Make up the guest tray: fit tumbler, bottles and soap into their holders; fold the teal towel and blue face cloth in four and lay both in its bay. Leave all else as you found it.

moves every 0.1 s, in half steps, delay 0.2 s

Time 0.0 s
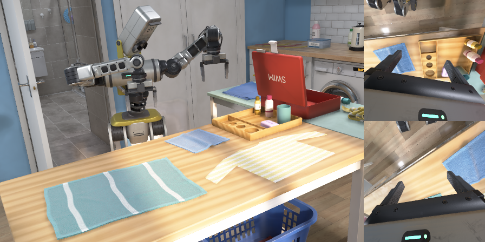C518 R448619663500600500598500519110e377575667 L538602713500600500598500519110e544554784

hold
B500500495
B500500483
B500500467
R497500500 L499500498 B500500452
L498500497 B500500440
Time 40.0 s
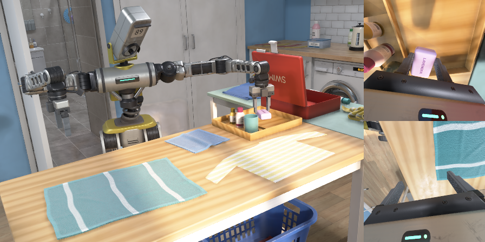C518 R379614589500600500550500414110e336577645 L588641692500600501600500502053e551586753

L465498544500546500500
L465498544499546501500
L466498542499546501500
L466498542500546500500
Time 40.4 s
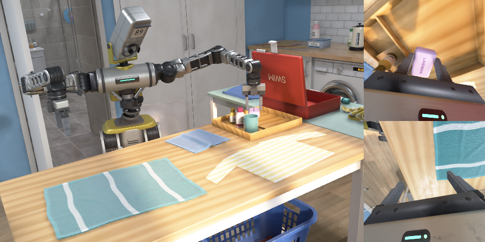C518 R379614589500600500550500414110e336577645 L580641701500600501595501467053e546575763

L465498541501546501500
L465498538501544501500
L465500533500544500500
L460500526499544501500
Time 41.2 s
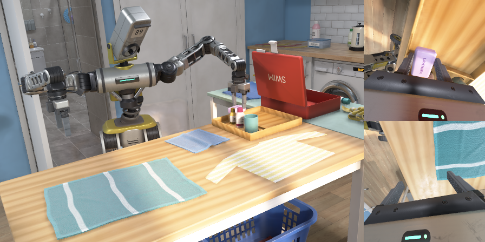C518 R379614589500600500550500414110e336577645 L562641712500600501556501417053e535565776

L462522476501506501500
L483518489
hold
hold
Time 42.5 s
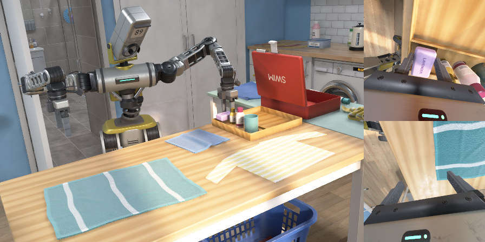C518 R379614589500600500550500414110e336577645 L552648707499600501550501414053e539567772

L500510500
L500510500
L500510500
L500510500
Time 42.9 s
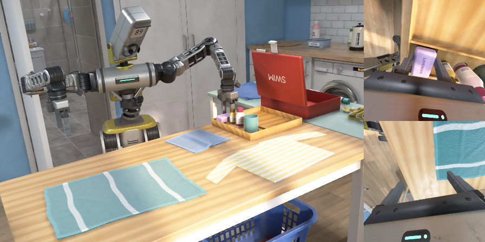C518 R379614589500600500550500414110e336577645 L552650707499600501550501414053e539568772

L500510500
L500510500
L500510500
L500510500
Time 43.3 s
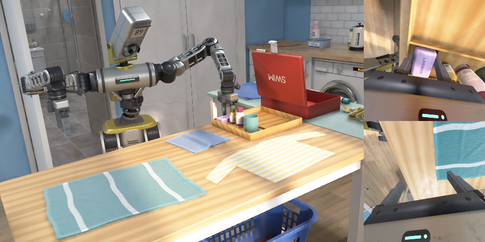C518 R379614589500600500550500414110e336577645 L552652707499600501550501414053e540568771

L500510500
hold
hold
L500502500500500500510
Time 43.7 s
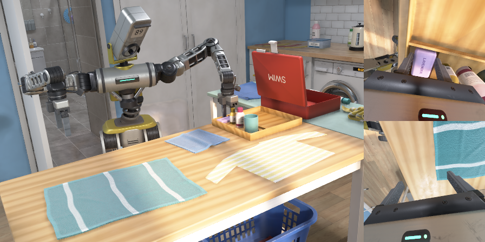C518 R379614589500600500550500414110e336577645 L552654707500600501550501414053e540569770

L500502500500500500507
hold
hold
hold
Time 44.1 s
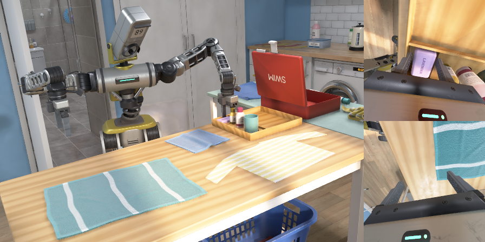C518 R379614589500600500550500414110e336577645 L552654707500600501550501414060e540569770

hold
R497510492500500500494 L500452500
R492522485499502499488 L497406497
R491528481 L490384488
R491526481499502499494 L476390473499502501496
R494526480497502500500 L451426444
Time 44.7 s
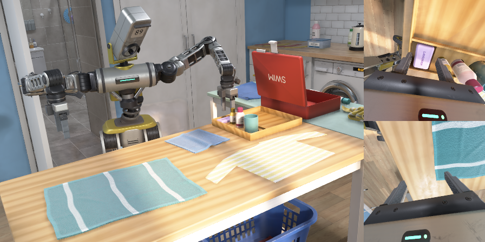C518 R377618587501600499549499413098e336578644 L551638706500600501550501414060e537566774

R492524482497502500493 L430468419499502499497
R492522482499502499500 L429492418499504499500
R492520485 L438500429
R494518489500502500494 L444502437499502501497
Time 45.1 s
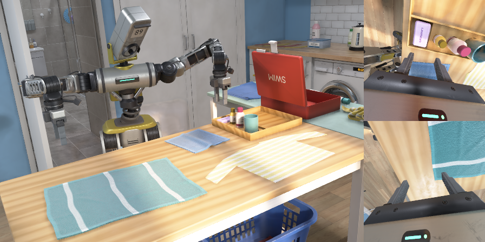C518 R376623583501600498548497412085e337581643 L539628691501600500548500413053e545573763

R497516489497502500500 L451502444e538646397
R495516487 L458502451497500500500e516636397
R494514489 L460500452e500588402
R495514490500502500493 L458500454499502499497e497542418
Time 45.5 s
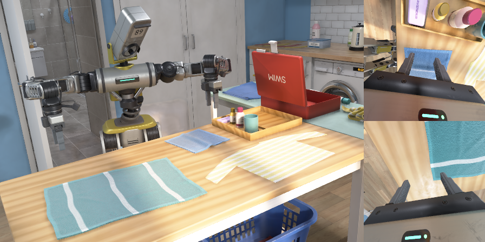C518 R375627580502600497547497412079e337582643 L527628678500600498548498412050e553599742

R495518487 L450500443499504499500e492512411
R491522483499502499500 L435500426e487502399
R491526481499502499493 L423500413497504500497e477496386
R489530479499502499500 L416500406e468484384
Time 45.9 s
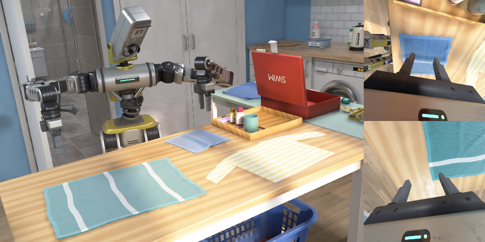C518 R374630577502600496546496411072e338584642 L517628666501600498547498412047e551605722

R491530481499502499493 L414500404497504500497e463466393
R491530478497502500500 L414500402e456452400
R491528478497502500493 L414500402497502500497e450442407
R491530478499502499500 L415502403496502499500e438450408
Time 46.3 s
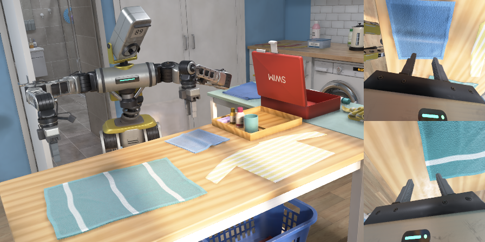C518 R371637573502600495545495411058e340586641 L499628646502600497544496410041e543598698

R489528479497504497494 L415502403496504499497e424472411
R491526481 L414500402497504500500
R491524481497502500496 L415508403496504502497
R494524483 L421524408496504502500
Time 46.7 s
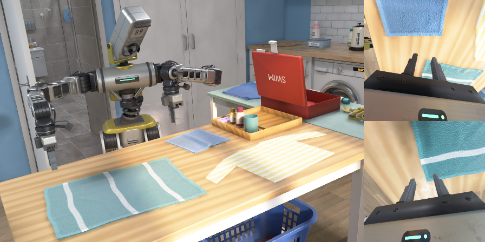C518 R369643568503600494543493410045e343589640 L480628625503600495542494410035e526591678

R494520486499502499495 L439548425
R494518486 L466576455
R494518486499502499496 L489590476e487540496
R495518487 L501584490e500538503
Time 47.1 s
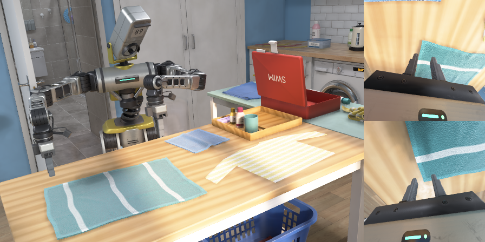C518 R367648565504600493542492409036e346591638 L467637609504600494541493409032e510594668

R495514490 L501560496e502530504
R497508494 L501530499e503514503
hold
hold
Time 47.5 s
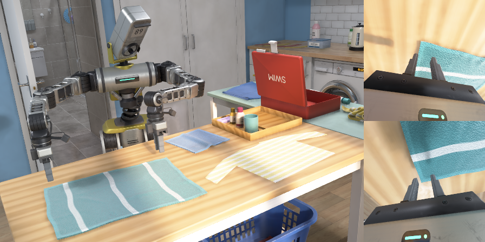C518 R367651563504600492541491409032e349593637 L467651608503600493541493409032e510600668

hold
L500500500
R500502500 L500504500
R499518501 L499520501
R500536503 L499536504
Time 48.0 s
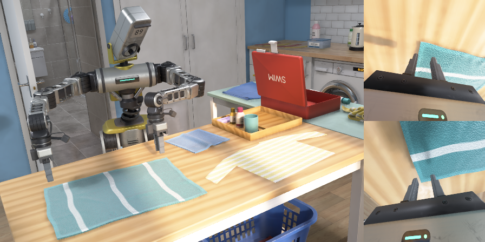C518 R367650563504600492541491409032e349593637 L467650608503600493541493409032e510600668

R499542501 L499542504
R499538501 L500538503
R500528500 L500528503
R500518500 L500518503
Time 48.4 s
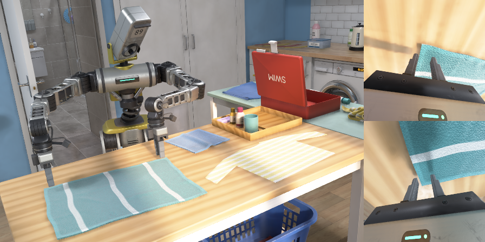C518 R366658563504600492541491409032e349597638 L467659608503600493541493409032e510604669

R500508500 L500508500
hold
hold
R499506501500500500489 L499502501500500500489
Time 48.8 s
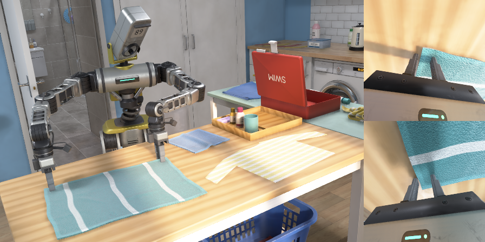C518 R366660563504600492541491409032e349598638 L467661609503600493541493409032e510605669

R500506503500500500490 L499502501500500500478
R497504503500500500490 L499502501
R497504503501500501490 L497504503500500500495
R497502503501500501490 L499502504500500500495
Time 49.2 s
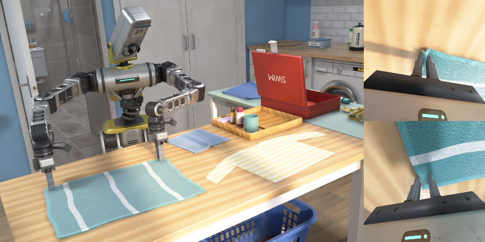C518 R366661563505600492541491409021e348598638 L467661609503600493541492409005e510605669

R497502503 L499504504
R497504503500500500494
R499504501500500500494
L500504500503500500490
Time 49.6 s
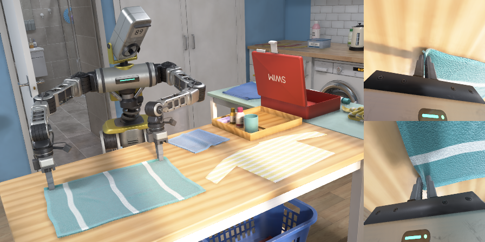C518 R366660564504600492541491409004e347598638 L467661609503600492541492409005e511605669

hold
hold
R499504501501500501490
hold
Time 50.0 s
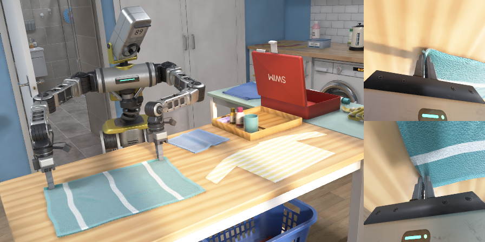C518 R366660564504600492541491409004e347598638 L467661609503600493541492409005e510605669

hold
hold
hold
R494492519501494501500 L494492521501494501500
R487480537504488504500 L488480543504488501500
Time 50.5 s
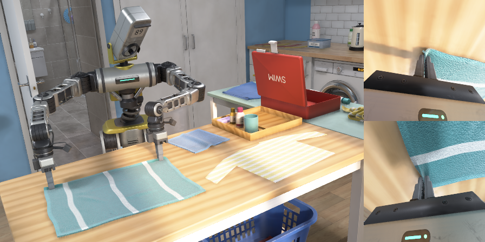C518 R366660564504600492541491409004e347598638 L467661609503600493541492409004e510605669

R482472552506486503500 L480472560506486503500
R483472560509488502500 L477470569507488504500
R479476570510492504500 L474474582510492504500e527492514
R476476579509496505500 L470476592512496505500
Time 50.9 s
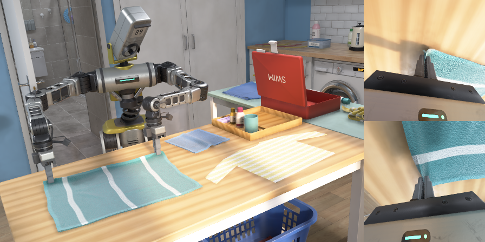C518 R362655576502600496550496413004e335595643 L462655623501600497549497413004e515605672

R474478585509500505500 L469478596512500505500
R475478586512500505500 L469478596510500507500
R475476583512500505500 L469476596512500505500
R475472583512500505500 L470472595512500505500
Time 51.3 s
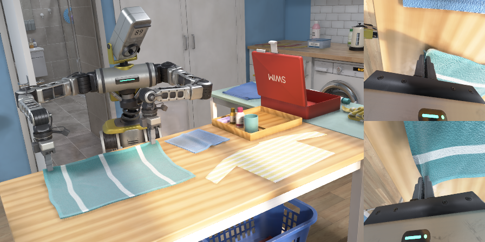C518 R358651592499600502550502414004e322592653 L456650641498600503550504413004e520604674

R475468583512500505500e461486543 L468468593512500505500
R475464580513500507500e466484542 L470464592513500507500
R476460579513500507500 L470458589513500507500e497486494
R476456579514500508500 L471454588513500507500e501462493
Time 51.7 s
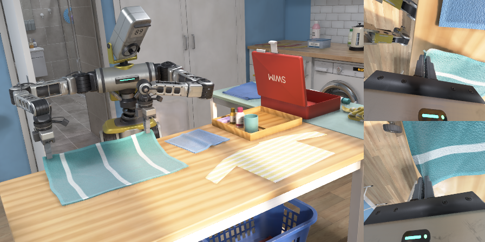C518 R352643611494599510550511414003e313590662 L449643664493599512550513414004e521604675

R476450576514500508500 L471450588514500508500e498456493
R483450566513500507500 L478452577513500507500
R506458517503500503500 L500460524503500503500
R531472463493500496500 L526472466493500496500
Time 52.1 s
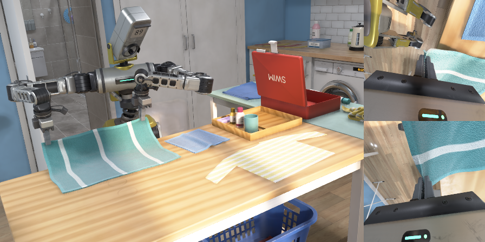C518 R348634625490598517550520416003e307588670 L444633680489598519549522416004e520597673

R544484432488500492500 L544486432488500492500e523468516
R545494422486500492500 L546496423486500492500e528462520
R544504423486500492500 L544506423486500492500
R542514428487500493500 L541514426487500493500
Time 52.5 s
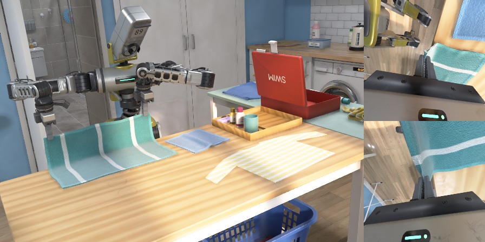C518 R357630611495599509550510414003e313586662 L452630667494599510550512414004e524590676

R540522430488500495500 L538524432490500493500
R537528436490500493500 L537530436490500493500
R536532441490500493500 L536534441491500495500
R533534443490500496500 L533534443491500495500
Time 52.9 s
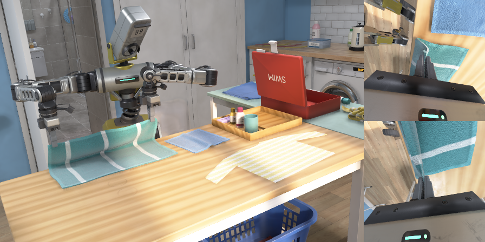C518 R365634599499600503550503414004e321586654 L460634654498600504550504413004e526592678

R529530451493500496500 L529530451493500496500
R522524461494500497500 L522524461493500496500
R512512478 L513514477
R504504493
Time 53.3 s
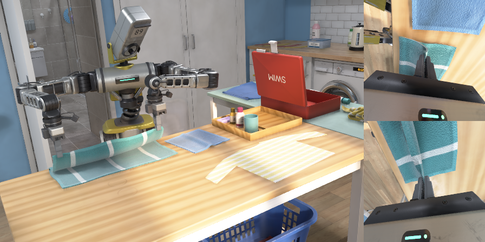C518 R371641588501600498550498414004e328589648 L466641643501600499550499413004e528595679

R500500500499500499500
R500500500
hold
hold
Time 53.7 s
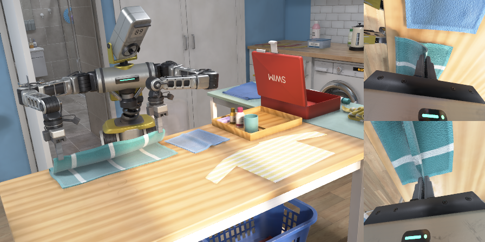C518 R371641587502600497550497414004e328589647 L466641642502600498550498413004e528595679

R508512483497500497500 L509512484496500499500
R517524467493500496500 L518524465494500497500
R524532457493500496500 L525532455493498496500
R524532454493500496500 L525534455493500496500
R524532454493500496500 L526534454493500496500
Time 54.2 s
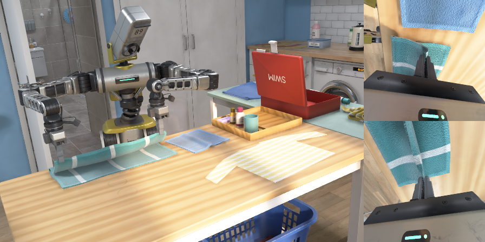C518 R374646581504600494550493414003e333591645 L470645636503600495550494414004e527597679

R522532455490500496500 L526534454493500496500e499504499
R521534460491500498500 L524534459493500496500
R517534464493500496500 L520532464493500496500
R513530477 L512530478
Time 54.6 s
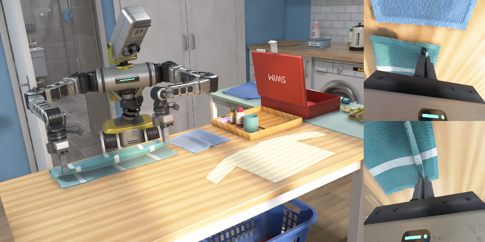C518 R379652573506599490550488414003e340595641 L475652628505599491550490414004e527598679

R505524488499500499520 L507524490499500499520
R501512496 L503514497
hold
hold
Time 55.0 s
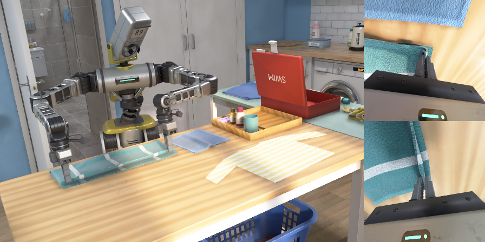C518 R381658569507599488550486414023e344597639 L477658623507599489549487414024e526601679

R501500499 L500500497
R509498484 L508498486
R519494471 L515492475
R517476472 L515476475
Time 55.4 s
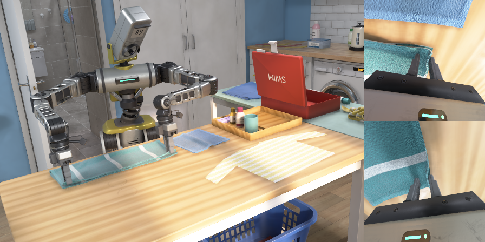C518 R381658568507599488550486414024e346597638 L477658623507599489549487414024e526601678

R511456483 L509458484
R500446500 L499446499
R492450512 L493448510
R492470512 L495470512
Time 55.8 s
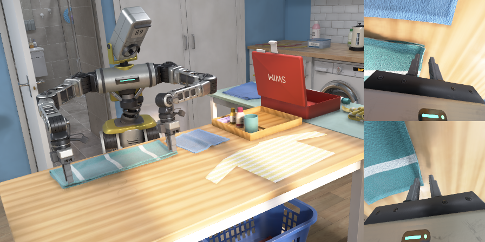C518 R384652563508599488550486414023e351594637 L480652619507599489549487414024e525597677

L499490504
hold
hold
L466500496500476503506
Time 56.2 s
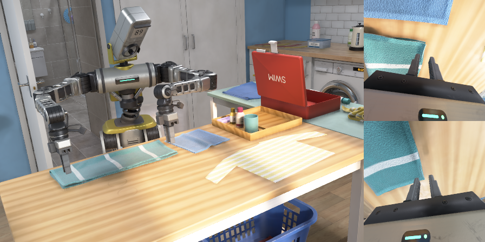C518 R383646565508599488550486414023e349592637 L479646620507599489549487414024e526596678

L433502490502452504512
L416502488502440504500
L415502489502438504506e430498460
L413502491502436507500e428500463
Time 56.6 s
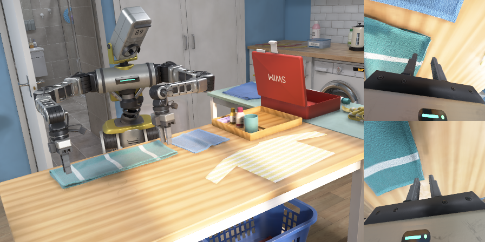C518 R383646565508599488550486414023e349592637 L467646619507599492572489432036e517597671

L413504488502436507506e428502469
L413504488502436507500
L413500488500436506506
L412500489502436504500
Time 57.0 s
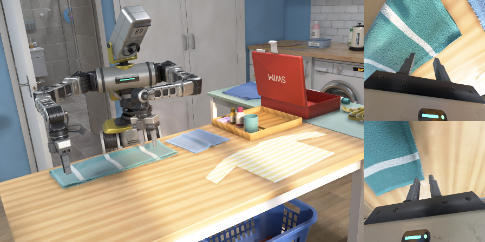C518 R383647565507599488550486414023e349592637 L449647616505600497596494472048e501597664

L413502488502436504506
L412502487502436507500
L413502488500438506504
L425502490500446506500
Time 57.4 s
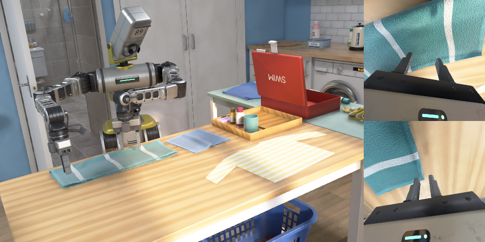C518 R383646565508599488550486414023e349592637 L432647614504600500599497514060e482598661

L440502491500456506500
L467500494500474503500
L489500498
hold
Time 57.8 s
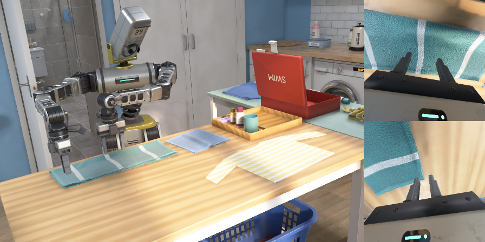C518 R383646565507599488550486414023e349592637 L417648612499600501587500549064e468597662

hold
L503522500
L504542498
L504548498e501520501
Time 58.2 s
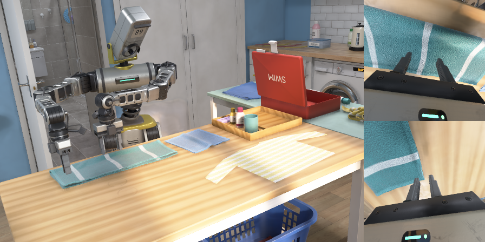C518 R383646565508599488550486414023e349592637 L417649612499600501587500550064e468598662

L503542497e499514501
L501532499
L500522500500502500500
hold
